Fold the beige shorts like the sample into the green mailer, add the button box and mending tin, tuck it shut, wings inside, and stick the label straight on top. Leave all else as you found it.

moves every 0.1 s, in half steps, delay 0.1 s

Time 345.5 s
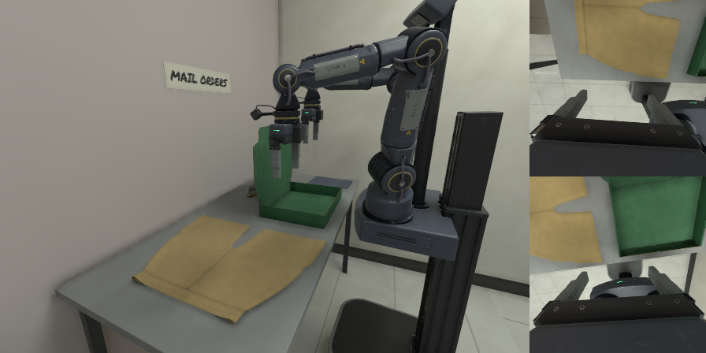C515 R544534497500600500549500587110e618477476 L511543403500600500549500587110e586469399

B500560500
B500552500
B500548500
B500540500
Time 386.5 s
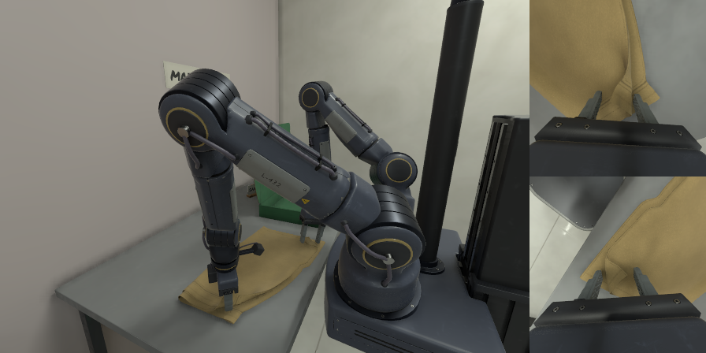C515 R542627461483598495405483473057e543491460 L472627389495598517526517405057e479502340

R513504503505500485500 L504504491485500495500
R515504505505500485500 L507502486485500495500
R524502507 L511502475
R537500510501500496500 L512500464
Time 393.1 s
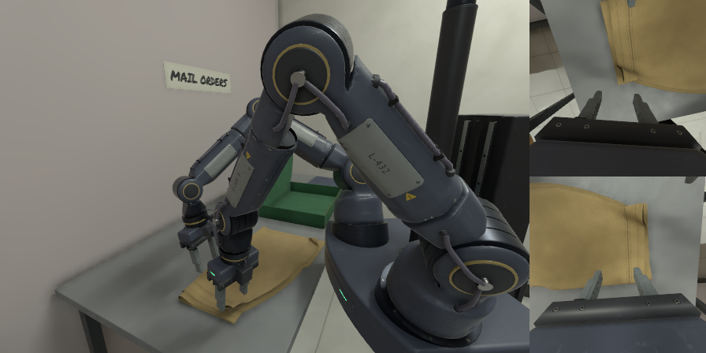C515 R454611403518598497452506412057e495510443 L478611372489598514564496576057e513490330

R460520468498496499500 L490518543506468499500
R469514474500496498500 L493514532506474499500
R480508484 L495508522504482501500
R490504492 L499504513
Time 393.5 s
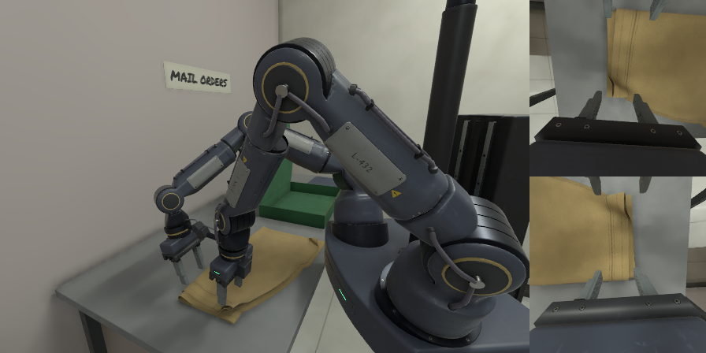C515 R447614398520598496455506411057e491517438 L476614380488598515548493587057e512492337

hold
L502498500500500500500
L501498498
R502500500 L501500498
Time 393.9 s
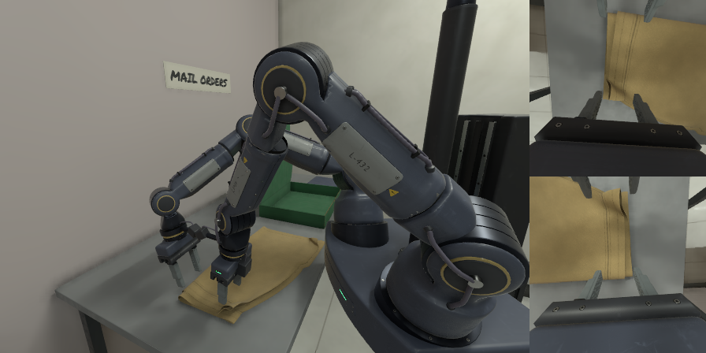C515 R445615397520598497455506411057e490519437 L475615382487598515544492589057e512492339

R501508498 L501508498
R501518498 L500518498
R501528498 L498530499
R501534498 L498536499
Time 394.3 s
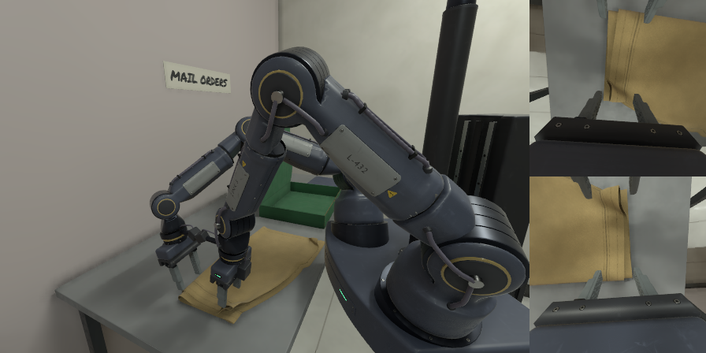C515 R445619396520598496455506411057e490521436 L475619381487598515544492589057e510495340

R501538496 L498538499
R501536496500498502500 L498538499502500500500
R503528497 L500530498
R503520497 L500518500
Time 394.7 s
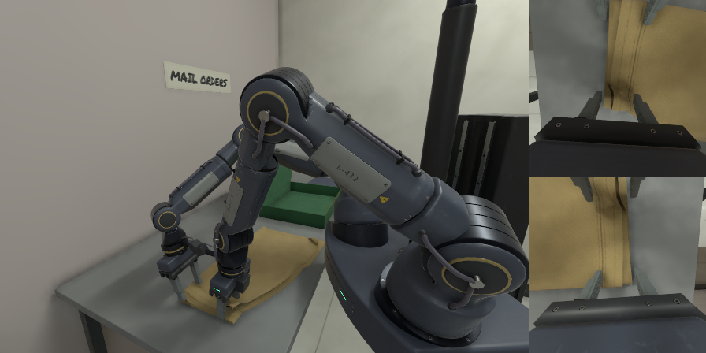C515 R445627396520598497456506410057e488526435 L474627381487598516544491589057e506501343

L500508500
L502502500
hold
hold
hold
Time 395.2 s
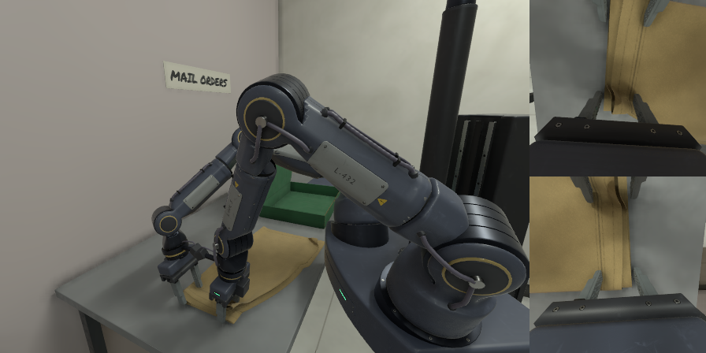C515 R445628395520598497456506410057e488526434 L474628381487598516545491589057e505501343

hold
R502500500
R502502500 L502500500
R502504500 L502502500
R504506499 L500504500
R504506499 L500504502
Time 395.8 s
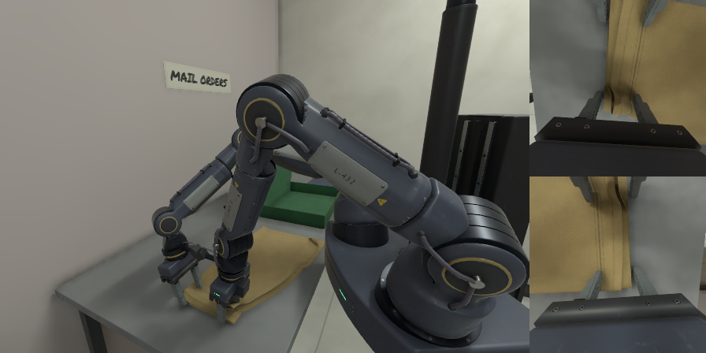C515 R445629395520598497456506410057e487527434 L474629381487598516545491589057e505502343

R504506499 L502504501
R502504500 L502504500
R504506499 L500504500
L500504500
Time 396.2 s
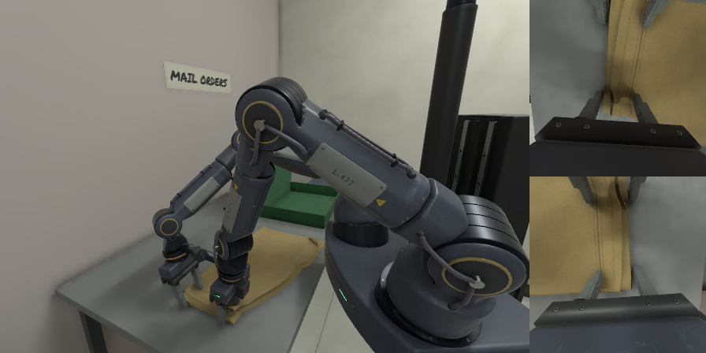C515 R446630395520598497456506410057e487528434 L474630381487598516545491589057e504502344

L500504500
hold
L502504501
hold
hold
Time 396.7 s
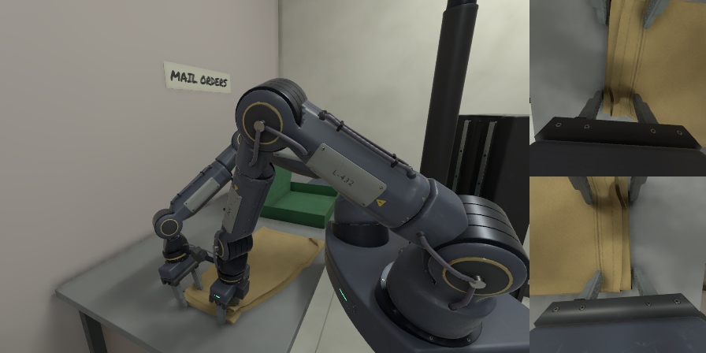C515 R446630395519598497456506410057e487528434 L474630381487598515544492589057e504503344

R505504503500500500486 L503504503502500500486
R508504508501500498500 L506504509506500499500
R509504510503500497500 L507504513
L507504511505500497500
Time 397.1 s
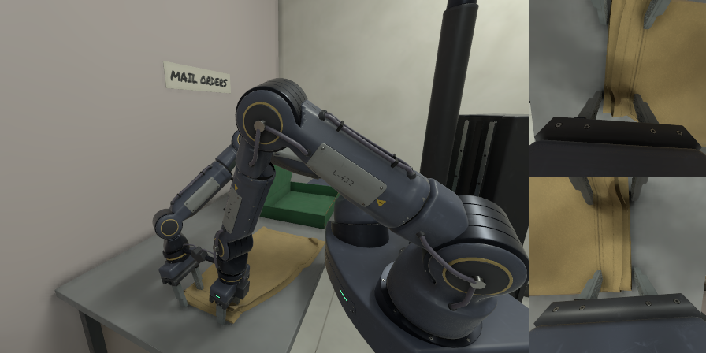C515 R446630396520598498456507410057e487528434 L474630381487598516544491589058e504503344

L507502511503500497493
R505504503500500500494 L505502505
R502504501500500500500
hold
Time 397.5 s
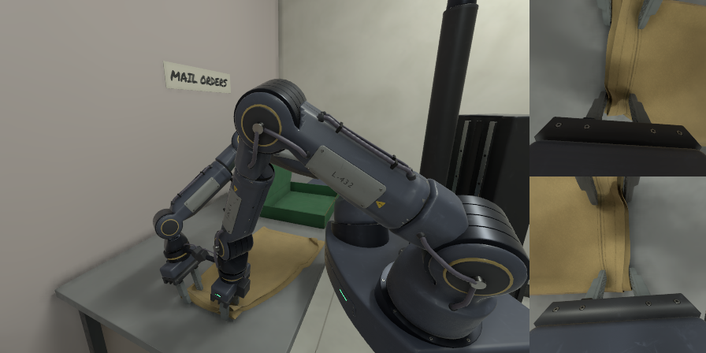C515 R447630397521598499456508411041e487528434 L474630383488598518544489589041e504503343

hold
hold
L502502500502500500505
R502504500500500500504
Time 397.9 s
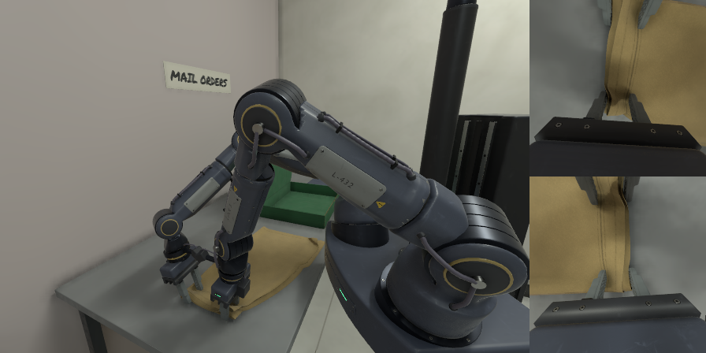C515 R447630397521598499456509411041e487528434 L474630383488598518544489589041e504503343

L502502500500500500500
R502506500498500500500
hold
L501502498500500500496
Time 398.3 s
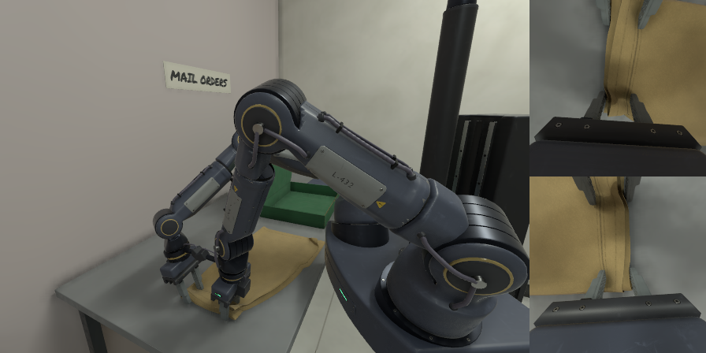C515 R447630397521598499456509411044e487528434 L475630383488598518544489589045e504503343

R502506500500500500497
hold
R504504501502500500490 L502502501502500500490
R506504507503500497490 L506504507505500497490
